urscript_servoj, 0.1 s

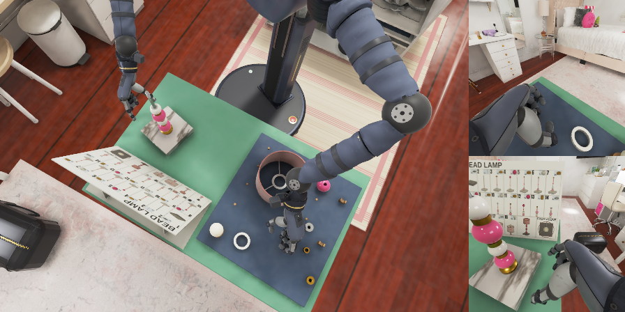R joints 67 33 -110 78 54 -7 72, 571 -48 69, -13 56 -82, 97 23 0, 59, tips 15 -4 125, 15 97 125, 6 43 75, -10 41 66, -22 39 59. L joints 73 81 -119 93 10 -44 167, 481 606 116, 58 -6 -81, -10 -99 0, 22, tips 16 -21 106, 17 -73 107, 6 -43 75, -10 -40 66, -21 -39 60. Torso joints 742. Base. Camera 602 554 1081, -18 -24 -95, -80 60 0
servoj([1.1732, 0.5694, -1.9123, 1.3688, 0.9498, -0.1256, 1.2482]) # right
rq_move(97) # right
set_thumb([0.015, -0.004, 0.125]) # right
set_index([0.015, 0.097, 0.125]) # right
set_middle([0.006, 0.043, 0.075]) # right
set_ring([-0.010, 0.041, 0.066]) # right
set_little([-0.022, 0.039, 0.059]) # right
servoj([1.2765, 1.4219, -2.0732, 1.6148, 0.1822, -0.7639, 2.9142]) # left
rq_move(195) # left
set_thumb([0.016, -0.021, 0.106]) # left
set_index([0.017, -0.073, 0.107]) # left
set_middle([0.006, -0.043, 0.075]) # left
set_ring([-0.010, -0.040, 0.066]) # left
set_little([-0.021, -0.039, 0.060]) # left
set_torso([0.742])
set_base([0.000, 0.000, 0.0000])

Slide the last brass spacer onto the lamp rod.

servoj([1.1743, 0.5685, -1.9148, 1.3674, 0.9519, -0.1236, 1.2481]) # right
rq_move(98) # right
set_little([-0.021, 0.039, 0.059]) # right
servoj([1.2064, 1.3683, -2.0532, 1.4144, 0.2490, -0.7080, 2.9901]) # left
rq_move(196) # left
